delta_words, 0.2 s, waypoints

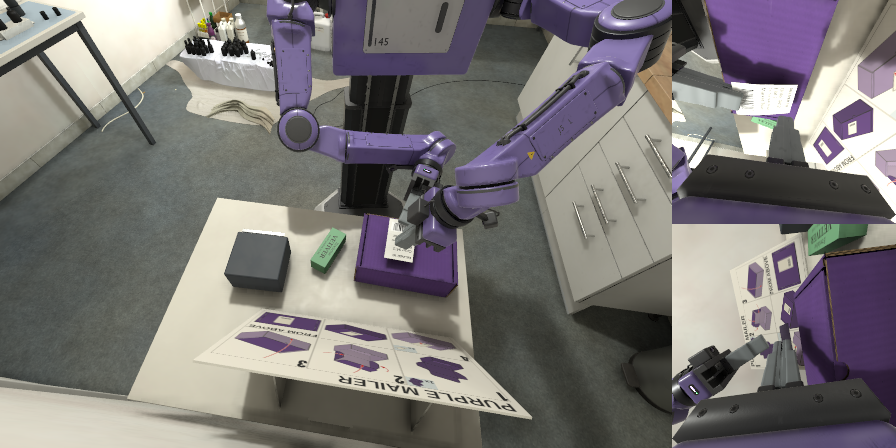R 162 564 375, -44 15 -89, 2 99 15, 0. L 143 527 301, -37 93 7, -19 0 -98, 0. Base. Camera 693, 1 84 54, 100 -2 0

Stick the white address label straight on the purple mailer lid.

R right 7 near 1 ccw 1 close 1 L left 1 B500500500
